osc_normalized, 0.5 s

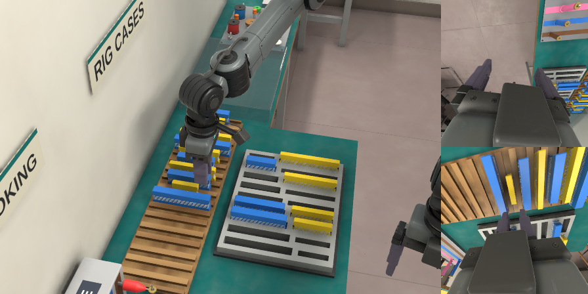R 280 -282 88, 0 0 -100, -96 -27 0, 24. L 448 209 228, 0 0 -100, 0 -100 0, 94. Base. Camera 1081 187 953, -67 -36 -65, -48 88 1

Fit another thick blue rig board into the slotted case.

[0.217, -0.180, -0.129, 0.000, 0.000, 0.000, 0.49, 0.000, 0.000, 0.000, 0.000, 0.000, 0.000, -1.00, 0.000, 0.000, 0.000]
